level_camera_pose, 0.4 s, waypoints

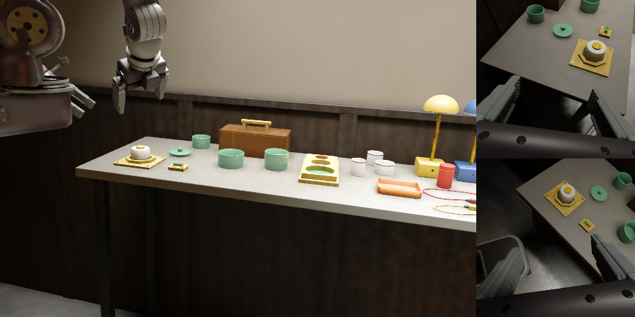R -227 142 958, -22 75 62, 76 -27 60, 94. L -490 233 1316, 80 60 7, -1 12 -99, 94. Base. Camera 379, 1 28 96, 100 -4 0
R443536489478575562576473560094 L378558579580560507499512401094 B500500500

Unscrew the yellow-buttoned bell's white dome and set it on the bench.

R443536490478576562576473560094 B527428584
